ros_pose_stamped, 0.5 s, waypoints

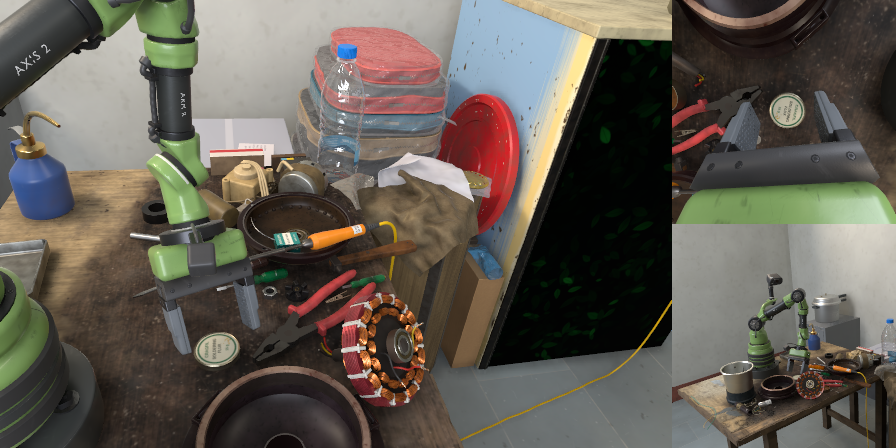R 197 -88 46, -21 -45 -87, -91 42 0, 68. Camera -67 -388 455, 71 42 -56, 55 -83 7
pose: {position: {x: 0.1972, y: -0.0878, z: 0.0461}, orientation: {x: 0.519, y: -0.815, z: 0.139, w: 0.217}}
gripper: {position: 0.0680}

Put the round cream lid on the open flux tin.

pose: {position: {x: 0.1952, y: -0.0917, z: 0.0214}, orientation: {x: 0.518, y: -0.815, z: 0.139, w: 0.217}}
